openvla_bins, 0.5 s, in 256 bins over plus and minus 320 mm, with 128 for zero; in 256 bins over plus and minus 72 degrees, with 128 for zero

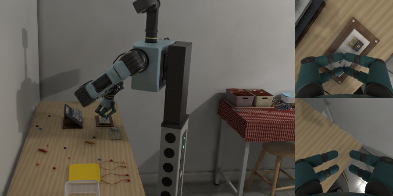R -237 -36 2453, -37 77 52, 66 -18 73, 21, tips 19 -19 109, 19 18 109, -19 18 109, -19 -18 109. L -252 112 2140, -24 87 44, 66 -18 73, 0, tips 19 7 108, 19 -7 108, -19 -8 109, -19 9 109. Base. Camera 765, 6 -96 -29

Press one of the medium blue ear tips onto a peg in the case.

128 128 128 128 128 128 48 128 128 128 128 128 128 128 128 128 128 128 128 128 131 129 128 129 129 0 128 128 128 128 128 128 128 128 128 128 128 128 128 128 128
